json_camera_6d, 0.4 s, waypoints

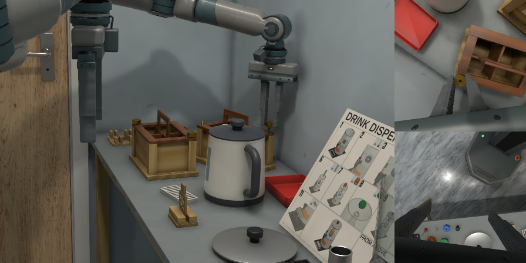R -177 -14 1091, -3 96 27, -7 -27 96, 128. L 202 -28 1810, -3 96 27, -90 -15 42, 23. Base. Camera 597, 3 -96 -27
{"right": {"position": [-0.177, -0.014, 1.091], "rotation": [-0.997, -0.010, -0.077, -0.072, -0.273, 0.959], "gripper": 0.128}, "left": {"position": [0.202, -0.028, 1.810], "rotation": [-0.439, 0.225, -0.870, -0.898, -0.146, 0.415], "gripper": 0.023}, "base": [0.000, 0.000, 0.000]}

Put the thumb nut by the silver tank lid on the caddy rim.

{"right": {"position": [-0.177, -0.014, 1.091], "rotation": [-0.997, -0.009, -0.077, -0.072, -0.274, 0.959], "gripper": 0.128}, "left": {"position": [0.202, -0.023, 1.812], "rotation": [-0.439, 0.225, -0.870, -0.898, -0.146, 0.415], "gripper": 0.000}, "base": [0.000, 0.000, 0.000]}
